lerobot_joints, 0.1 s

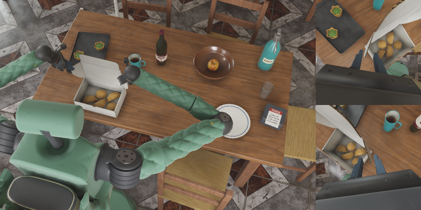R joints 65 43 -75 126 -123 74 35, 666 -25 243, 35 36 -87, 72 -69 0, 32. L joints 30 63 -32 126 -110 73 2, 667 309 242, 35 -36 -86, -72 -70 0, 31. Torso joints 742. Base. Camera -309 -484 1809, 48 13 -87, 27 -96 0
{"right_j1.pos": 65.1, "right_j2.pos": 42.5, "right_j3.pos": -74.7, "right_j4.pos": 125.8, "right_j5.pos": -123.5, "right_j6.pos": 73.6, "right_j7.pos": 34.6, "right_grip.pos": 29, "left_j1.pos": 30.1, "left_j2.pos": 63.5, "left_j3.pos": -32.4, "left_j4.pos": 125.8, "left_j5.pos": -110.0, "left_j6.pos": 73.0, "left_j7.pos": 1.6, "left_grip.pos": 28, "t1.pos": 741.6, "forward.pos": 0.0, "left.pos": 0.0, "turn_left.pos": 0.0}

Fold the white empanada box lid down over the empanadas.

{"right_j1.pos": 63.9, "right_j2.pos": 47.2, "right_j3.pos": -72.2, "right_j4.pos": 126.5, "right_j5.pos": -118.2, "right_j6.pos": 65.4, "right_j7.pos": 24.6, "right_grip.pos": 39, "left_j1.pos": 27.2, "left_j2.pos": 67.0, "left_j3.pos": -28.5, "left_j4.pos": 123.5, "left_j5.pos": -98.8, "left_j6.pos": 66.5, "left_j7.pos": -11.1, "left_grip.pos": 38, "t1.pos": 741.2, "forward.pos": 0.0, "left.pos": 0.0, "turn_left.pos": 0.0}
